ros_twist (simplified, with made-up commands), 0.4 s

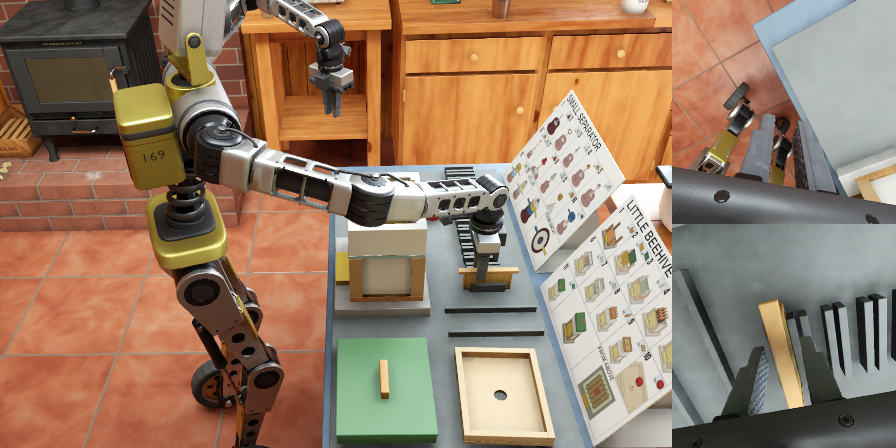R 566 -362 879, 0 0 -100, 34 94 0, 30. L 400 160 1053, 0 0 -100, 50 -86 0, 18. Base. Camera -65 -1314 1877, 24 75 -61, 95 -32 -4

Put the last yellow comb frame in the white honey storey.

right_twist: {linear: {x: 0.000, y: 0.000, z: 0.000}, angular: {x: 0.00, y: 0.00, z: 0.00}}
right_gripper: {position: 0.012}
left_twist: {linear: {x: 0.000, y: 0.000, z: 0.000}, angular: {x: 0.00, y: 0.00, z: 0.00}}
left_gripper: {position: 0.018}
cmd_vel: {linear: {x: 0.000, y: 0.000}, angular: {z: 0.000}}
